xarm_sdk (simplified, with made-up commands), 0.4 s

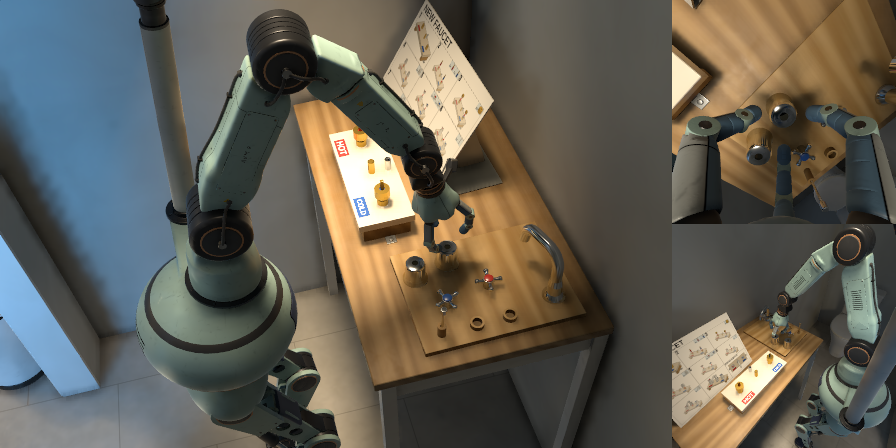R 419 -38 110, 21 -1 -98, 24 -97 6, 58, tips 0 -37 147, 32 18 146, -32 18 147. Base. Camera 14 -988 1323, 12 65 -75, 96 -28 -9
arm.set_servo_cartesian([418.7, -38.1, 109.8, 176.3, -11.8, 14.7])
arm.set_gripper_position(346)
arm.move_thumb(0.0, -37.2, 146.6)
arm.move_index(32.0, 18.0, 146.1)
arm.move_middle(-32.0, 18.5, 146.6)
base.move(0.0, 0.0, 0.0)

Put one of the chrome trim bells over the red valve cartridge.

arm.set_servo_cartesian([421.4, -44.8, 100.7, 176.0, -10.6, 15.1])
arm.set_gripper_position(348)
arm.move_thumb(0.0, -37.8, 146.3)
arm.move_index(31.8, 18.0, 146.1)
arm.move_middle(-32.1, 19.1, 146.7)
base.move(-0.1, 0.0, 0.0)
